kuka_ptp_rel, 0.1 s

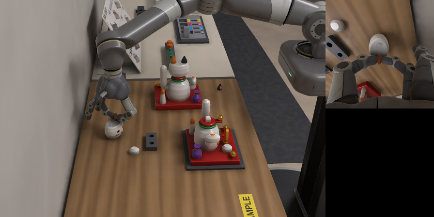R joints 17 77 63 61 -93 90 42, 761 117 57, 1 -4 -100, 86 -52 3, 8, tips 0 -18 157, 30 96 176, 0 14 160, -30 96 176. Torso joints 763. Base. Camera 647 1365 904, -3 -84 -54, -100 4 0

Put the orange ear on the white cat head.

PTP_REL {A1 0.04, A2 -0.04, A3 0.02, A4 0.07, A5 0.01, A6 0.00, A7 0.02}
GRIP(0.0)
